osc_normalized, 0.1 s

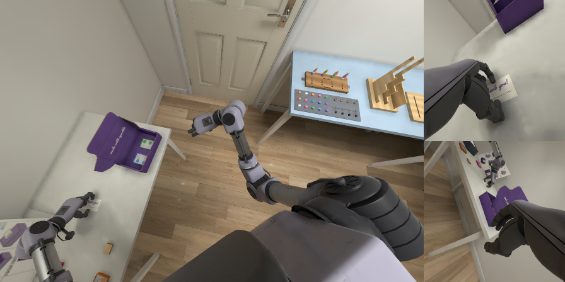R 463 -107 943, 36 20 -91, 7 97 24, 38, tips 16 20 124, 23 73 125, 5 73 125, -11 40 66, -27 38 59. L 454 541 799, 2 0 -100, -84 54 -2, 24, tips 16 -19 109, 23 -73 110, 5 -44 74, -11 -40 66, -27 -38 60. Base. Camera 205 -27 1583, 27 -16 -95, -52 -86 0

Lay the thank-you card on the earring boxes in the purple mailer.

[0.000, 0.000, 0.000, 0.000, 0.000, 0.000, 0.21, 0.000, 0.000, 0.000, 0.000, 0.000, 0.000, 0.000, 0.000, 0.000, 0.000, 0.000, 0.000, 0.000, 0.000, 0.000, -0.002, 0.003, -0.008, 0.000, 0.000, 0.000, 0.52, 0.000, 0.036, 0.005, -0.001, -0.013, 0.006, 0.000, 0.000, 0.011, 0.000, 0.006, 0.018, 0.000, 0.000, 0.011, 0.000, 0.000, 0.000]
